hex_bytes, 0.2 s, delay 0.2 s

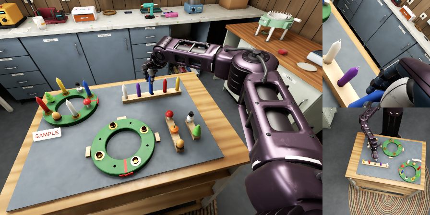R -50 400 551, 0 100 0, -54 0 84, 10, tips 13 26 104, 20 48 105, 5 50 105, -8 33 51, -18 33 46. Base. Head -20 46. Camera 1400, 0 72 69, 100 0 0

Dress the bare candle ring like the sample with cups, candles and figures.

96E6CC7F180680965DFFF80A81B7F38007F28008017EE7FC80180C7F8800800800800800800800800
